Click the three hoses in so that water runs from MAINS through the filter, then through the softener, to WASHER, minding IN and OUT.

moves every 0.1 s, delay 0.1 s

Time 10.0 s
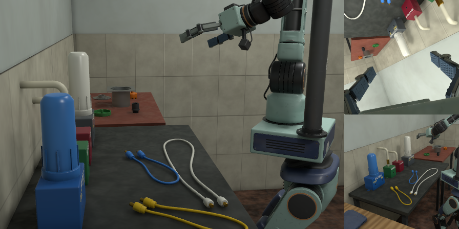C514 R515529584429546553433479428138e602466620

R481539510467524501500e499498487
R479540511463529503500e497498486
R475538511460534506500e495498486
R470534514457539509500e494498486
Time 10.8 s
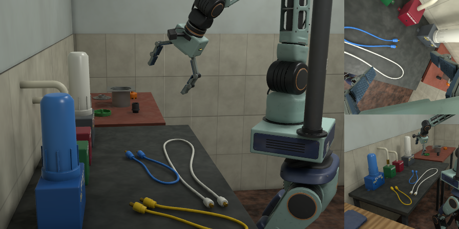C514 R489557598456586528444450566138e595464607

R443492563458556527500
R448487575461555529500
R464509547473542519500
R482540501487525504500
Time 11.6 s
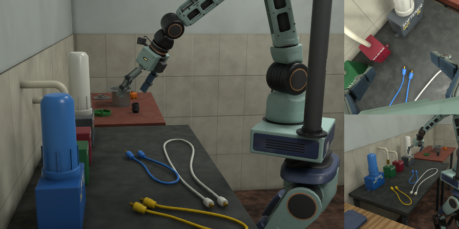C514 R464575617451584524549503587138e572468596

R505542480499511497500
R507537485500510498500
R508531488500508498500
R507526490501507499500
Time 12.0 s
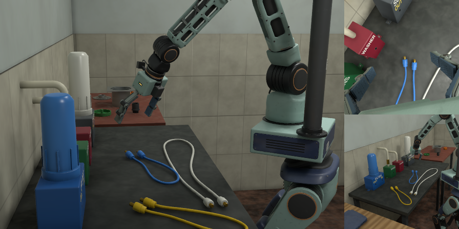C514 R466593608460587531563501578138e559474584

R505520492501505499500
R504515494500504499500
R503509497
R501505499500501500500
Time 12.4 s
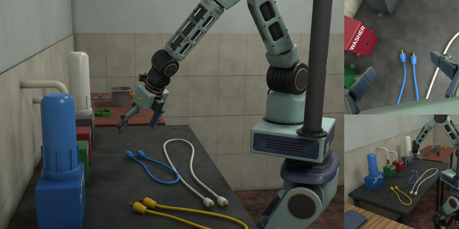C514 R469603605465587535570500571138e554479575

R500501500
hold
hold
hold
R499504500501501501460
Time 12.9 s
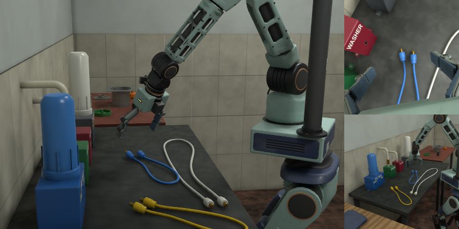C514 R469604605465587535570500571138e554479575

R498509501503502502460
R497514502504502503460e493514477
R496518503505503505460e492520470
R495520504506503505460e493526464
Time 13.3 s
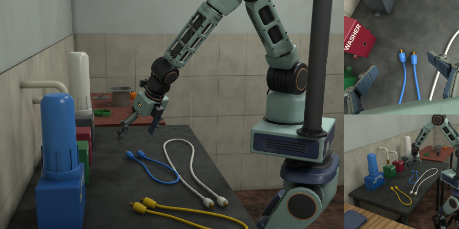C514 R468607605464585539572499570121e552483569

R495518503506503505460e495528462
R496514502504503505460
R498510502503502504460
R499506501502501502468
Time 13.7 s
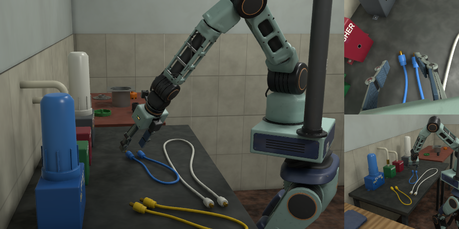C514 R466615607460579547575499566064e549494555

hold
hold
hold
R499504501
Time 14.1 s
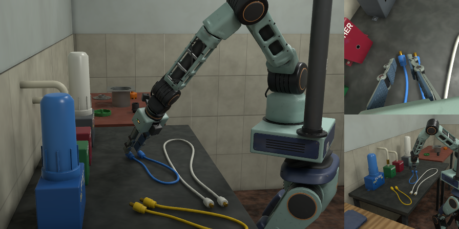C514 R466616607459577549576500565032e549497551

R498509503501500500497
R498514503501500501500
R498515502
R498512502
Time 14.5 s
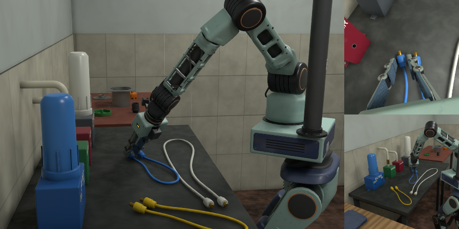C514 R465620608458576549576500565029e548500549

R498508503
hold
hold
R500502500500500500490
R500502500500500500490
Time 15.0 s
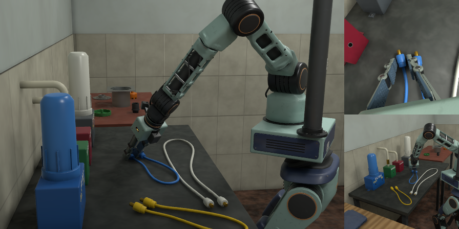C514 R464623609458576550576500565029e546504547

R500502500500500500490
R499502500500499500477
hold
hold
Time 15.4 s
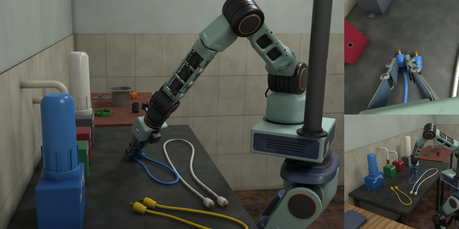C514 R464623609457576550576500565020e546504546

hold
hold
hold
hold
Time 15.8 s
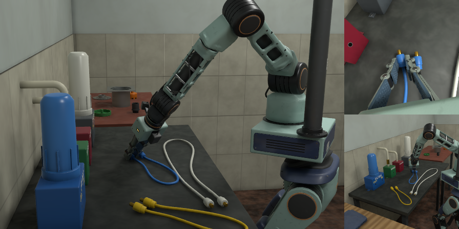C514 R464623609457576550576500566019e546504546

R500497499
R500492499499500498500
R500485498496499496500
R500480496492497493500
R499475494490493490500
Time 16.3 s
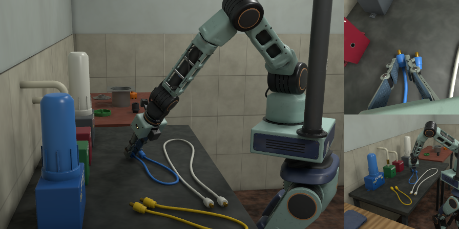C514 R464620608459578548575499566019e546499552

R497472492490488490500
R493473491491482491500
R489479491494476494500
R484489493497472497500
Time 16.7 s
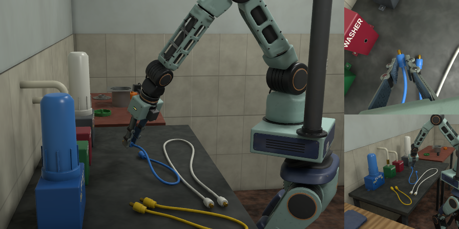C514 R463609605464588530563499578019e547482580

R482498494499471499500
R481505497499470498500
R483510500500470498500
R485512504500473498500
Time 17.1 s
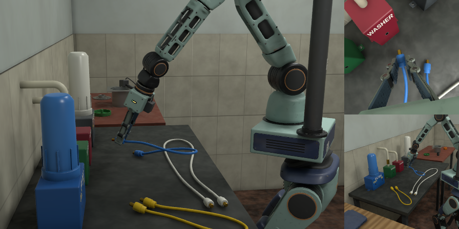C514 R456607602459591511524499597019e545480598

R488512504499477498500
R492510503499483498500
R496506502499489499500
R499503500
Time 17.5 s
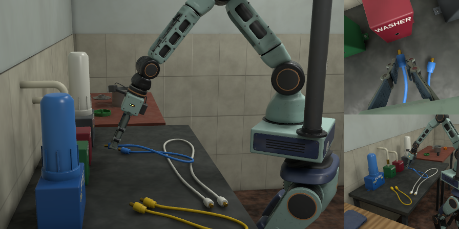C514 R451612604461592497491499600019e539485617

R500501500
hold
hold
hold
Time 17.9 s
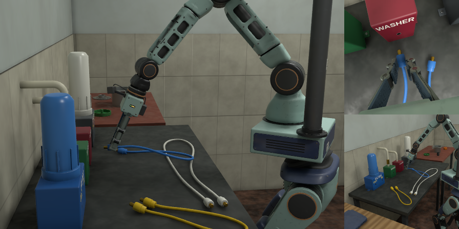C514 R450613604461592495486500599019e538486620

hold
hold
R497500501501500499500
R493500501
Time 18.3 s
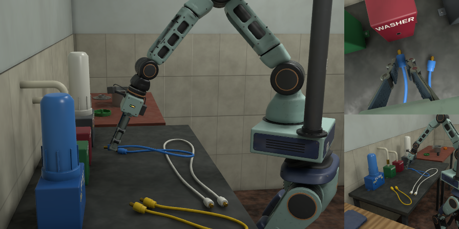C514 R450613604461592495486500599019e538486620

R490501501500500498500
R489501501500500498500
R490501502
R492500501500501499500
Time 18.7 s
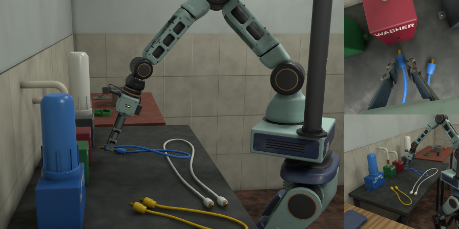C514 R447613604463593495486500599019e535489621

R496499501
R498500500
hold
hold
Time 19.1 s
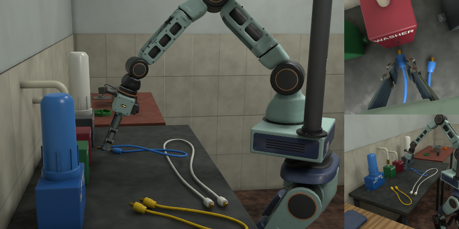C514 R444613604464593496487500599019e534490621

hold
hold
hold
R497499500
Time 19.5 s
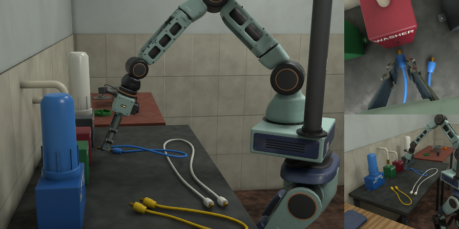C514 R444614604464593496487500599019e534490621

R493498501
R490498501
R490499501
R493500500
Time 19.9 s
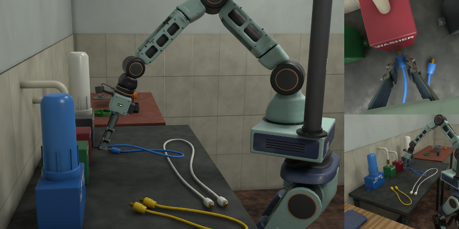C514 R441613605464593496487500599019e533491621

R495501499
R497502499
R497502500
R495501500
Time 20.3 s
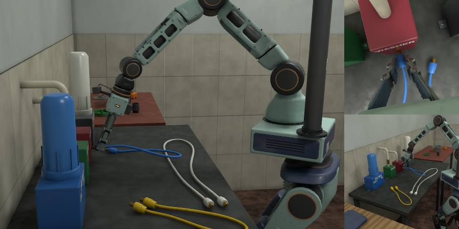C514 R439614605464593496487500599019e531493621

R494500499501499501500
R492500499
R492499499500500501500
hold
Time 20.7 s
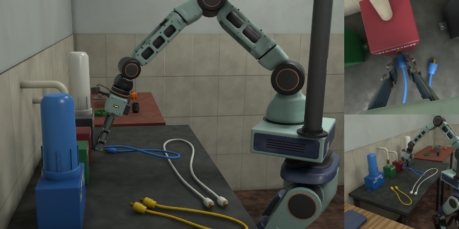C514 R437614604464593496486499599019e530494621

R495499500
hold
hold
R490498499
R485497498500500502500
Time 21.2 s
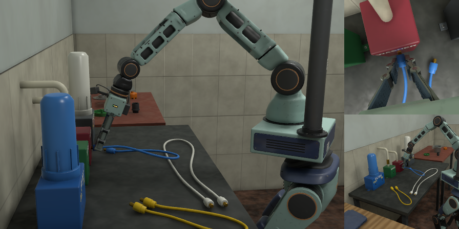C514 R437614604464593496487499599019e530494621

R480496497499500503500
R475495496499500505500
R477495497
hold
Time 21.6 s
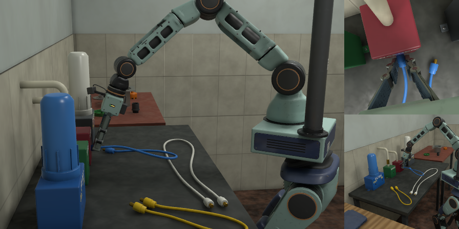C514 R436614604466594496487500599019e528496621

R482495497500500505500
R487496498500500504500
R495498499500500502500
R502500500500500500500
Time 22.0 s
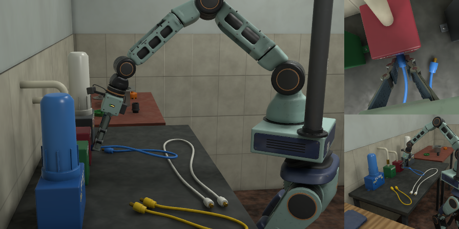C514 R436613604466594496487499599019e529496621

R504500500
hold
hold
hold
hold
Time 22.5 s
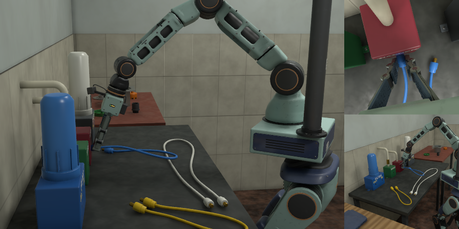C514 R436614604466594496487499599019e529495621

hold
R503500500500500499510
R502500500500500499503
R501500500500500500513
R499499500
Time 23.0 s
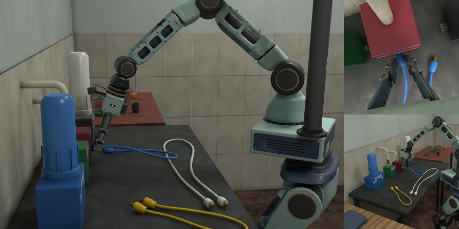C514 R436613604466594496487499599023e529495621

R500497500500500500510
R503491500
R507485501
R512479503500501500500
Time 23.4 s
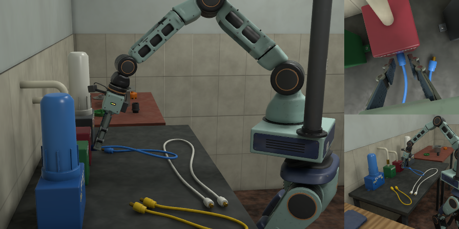C514 R437611604466594496487499599036e530494621

R518478506500503500500
R519485513501507502500
R517494519501511503497
R512508525501517505500
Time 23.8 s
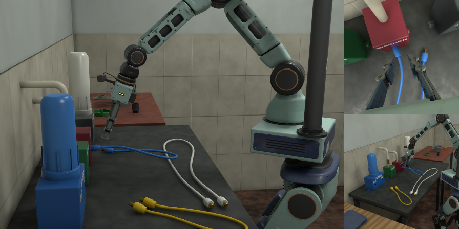C514 R444603608464593500494498600036e538486620

R506518530501520507496
R503521529501520507500
R502518526500518507500
R501514519500513506500
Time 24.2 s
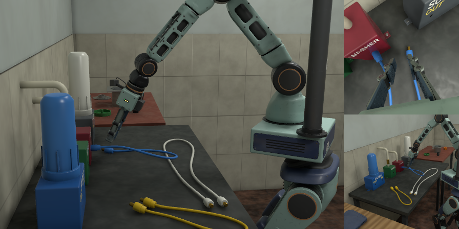C514 R447611622455589513525499597032e538485609

R501509512501508504500
R500503506501504502500
hold
hold
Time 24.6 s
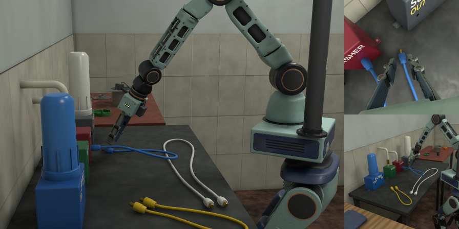C514 R447613625453587517533500595032e536486603

hold
R498505500500500498500
R497510501499500496500
R496515502498500495500
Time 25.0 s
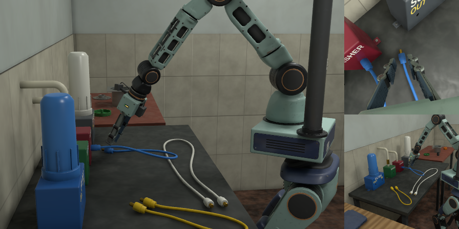C514 R447615625456588516533499595032e535487605

R495516502498499496500
R495516501
R496513501
R498509501500500500500
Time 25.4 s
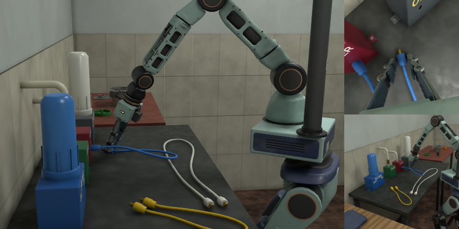C514 R445622626459590514532499595032e530492609

R499506501
hold
R500501500
R500501500500500500468
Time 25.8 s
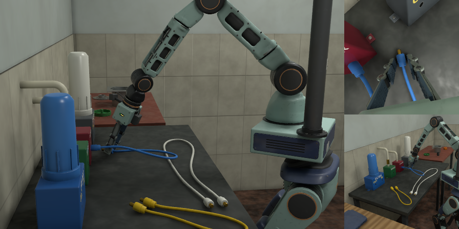C514 R444623626459590514532499595032e529493609

hold
hold
hold
hold
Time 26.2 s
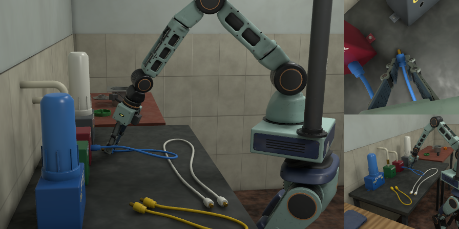C514 R444623626459590514532499595020e529493609

hold
hold
hold
hold
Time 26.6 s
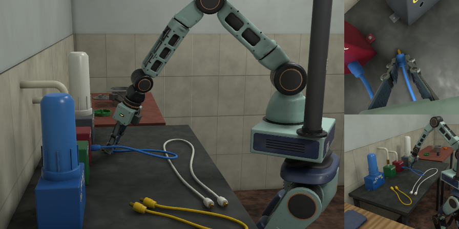C514 R444623626459590514532499595019e529493609

hold
R500497501
R499492503e505496509
R498484509500498499500
R497479515500495499500
R496478524500491499500
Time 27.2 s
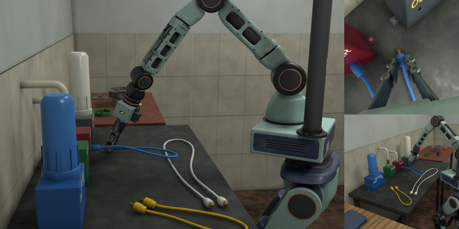C514 R444620628459590514531499595019e531491613

R494482530499488498500
R493489535499484497500
R493496537499481498500
R493500533499482499500
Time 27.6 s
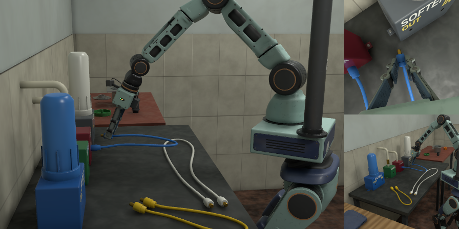C514 R442612641461592505510499599019e538494639

R494502529500484500500
R496502520500488500500
R497502512500492500500
R499501506500496500500
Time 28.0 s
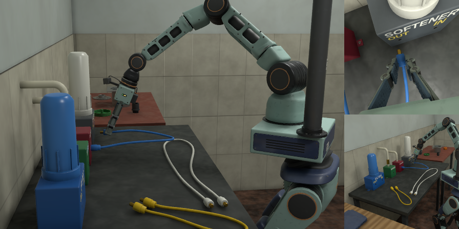C514 R440613652461592497491500600019e540500651

hold
R500500500
hold
hold
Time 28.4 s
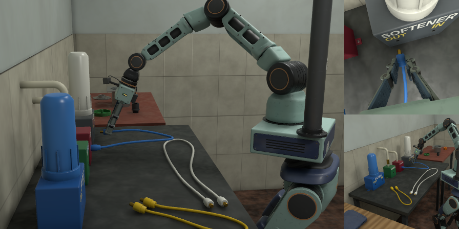C514 R439613653461592495487500599019e541502653

hold
R496500500
R492499500
R489499500500500499500
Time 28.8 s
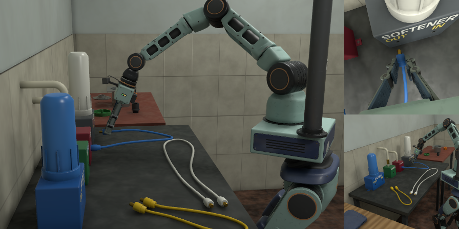C514 R438613653462592495487500599019e540502653

R488499500
R490501500
R493502500
R496502500
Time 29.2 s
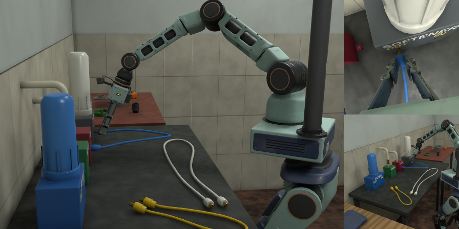C514 R434613653463593495487500599019e537506653

R496502500
R495501499
R493500499501500501500
R491500499
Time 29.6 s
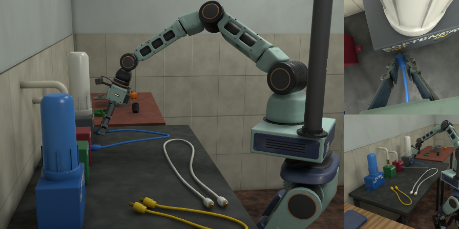C514 R433614653463593495487500599019e536507652

R490500499500500502500
R491500499
hold
hold
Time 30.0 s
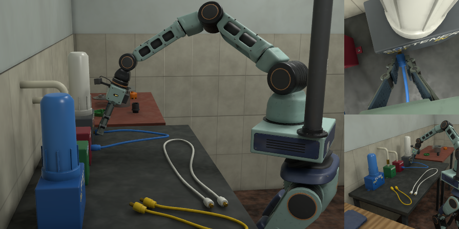C514 R431614653462592496488499599019e535507652

R489499498500500502500
R484497498500500503500
R479496497499500505500
R474495496
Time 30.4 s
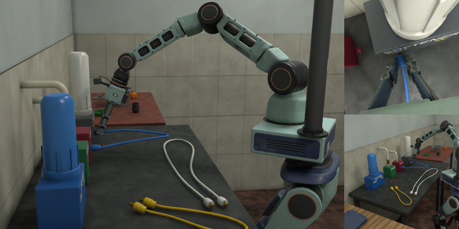C514 R431614653463593496488500599019e534508651

R474495496500500506500
hold
R482496497500500506500
R487497498500500505500
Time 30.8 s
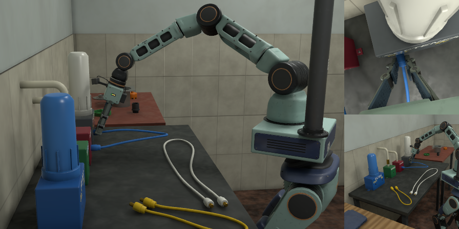C514 R430614653464593495487500599019e533510651

R495499499501500503500
R502500500501500501500
R503500500
hold
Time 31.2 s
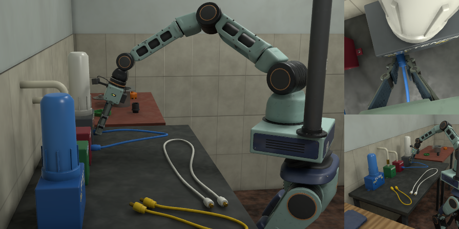C514 R430614653463593496488499599019e534508651

hold
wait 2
R502501500500500499510
R501501500500500499506
R501499500500500499516
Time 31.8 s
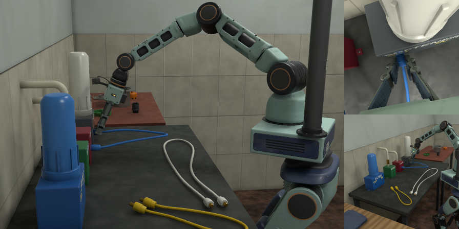C514 R430614653463593496488499599019e534508651

R502497500
R505491500
R509483501
R514478499
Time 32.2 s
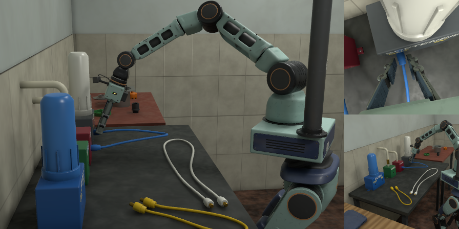C514 R431611653463593496488499599036e535507651

R521475493
R525476482500501500500
R526483469500503501500
R524491455500503501500
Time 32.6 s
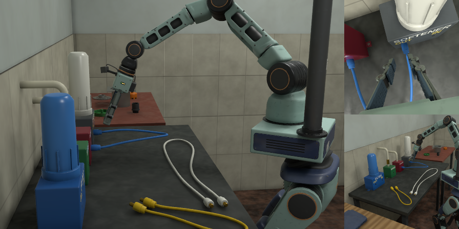C514 R440601648462593497489499599035e543496648

R520497445500504500500
R518501438500504500500
R518502437500504501500e503481459
R518501437500504501500e503484457
